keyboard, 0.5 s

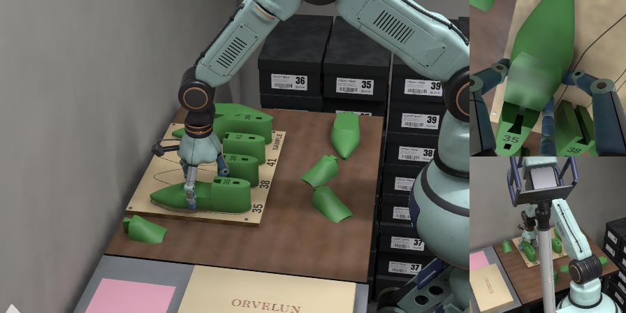R -117 1019 1400, -4 100 1, 30 0 95, 59, tips 0 -59 147, 22 16 146, -23 14 146. Base. Camera 1858, -2 56 83, 100 4 0

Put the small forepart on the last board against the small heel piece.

> f8 x3 thumb 0 -49 5 index 19 28 8 middle -19 28 8
